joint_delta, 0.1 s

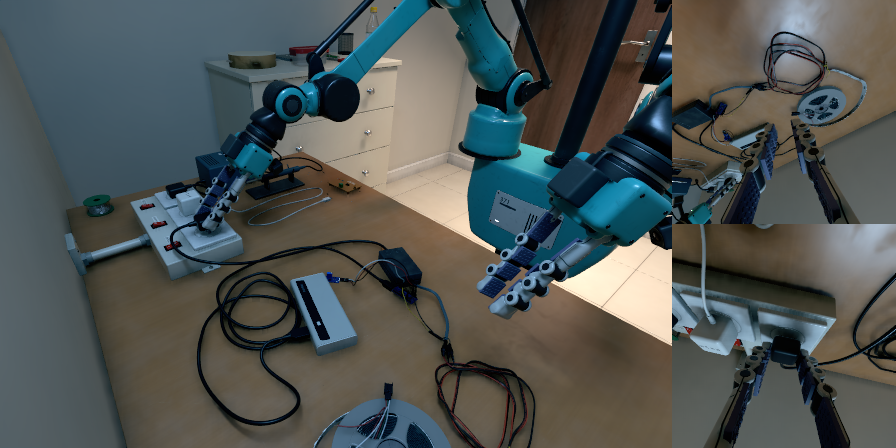R joints 8 49 128 1 48 -6, 820 -281 83, 66 -8 -74, 6 100 -5, 35. L joints 11 26 123 22 69 -49, 656 210 156, 42 -28 -87, 56 83 0, 22. Torso joints 45. Camera 989 329 429, -52 -67 -53, -79 61 1

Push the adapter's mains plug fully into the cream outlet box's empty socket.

R499514509495506510490 L499502499499500501500
